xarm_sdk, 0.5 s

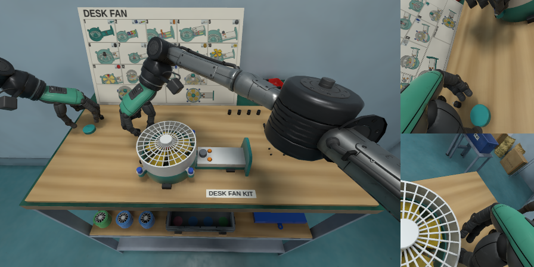R 502 166 87, 0 -1 -100, -47 88 -1, 15, tips 15 33 124, 24 62 126, 6 63 126, -10 41 66, -21 39 60. L 567 381 56, 0 0 -100, -49 87 0, 51, tips 14 -14 125, 23 -80 126, 6 -80 126, -10 -40 66, -22 -39 59. Base. Head 0 40. Camera 147 -1 470, 66 0 -75, 0 -100 0
right.set_servo_cartesian([502.0, 165.9, 86.5, -179.4, -0.1, -151.7])
right.set_gripper_position(130)
right.move_thumb(14.6, 32.8, 123.5)
right.move_index(23.6, 62.2, 125.7)
right.move_middle(6.3, 62.9, 125.7)
right.move_ring(-9.9, 40.6, 65.9)
right.move_little(-21.2, 39.1, 59.8)
left.set_servo_cartesian([566.5, 381.3, 55.5, -179.8, 0.0, -150.8])
left.set_gripper_position(448)
left.move_thumb(14.5, -14.3, 124.6)
left.move_index(23.4, -79.8, 125.7)
left.move_middle(6.3, -80.0, 125.8)
left.move_ring(-10.2, -40.1, 66.0)
left.move_little(-21.6, -39.1, 59.2)
base.move(0.0, 0.0, 0.0)
head.move(0.2, 40.0)

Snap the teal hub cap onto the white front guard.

right.set_servo_cartesian([502.7, 165.5, 75.7, -179.8, -0.5, -151.7])
right.set_gripper_position(165)
right.move_thumb(15.6, 28.8, 125.5)
right.move_middle(6.3, 63.3, 125.7)
right.move_ring(-9.9, 40.7, 65.4)
right.move_little(-20.9, 39.1, 59.8)
left.set_servo_cartesian([567.5, 381.6, 26.7, -179.8, -0.1, -150.8])
left.set_gripper_position(328)
left.move_thumb(14.9, -21.6, 124.6)
left.move_index(23.4, -72.7, 125.8)
left.move_middle(6.3, -71.9, 125.8)
left.move_ring(-10.2, -40.0, 66.0)
left.move_little(-21.3, -39.1, 58.6)
base.move(0.1, 0.0, 0.0)
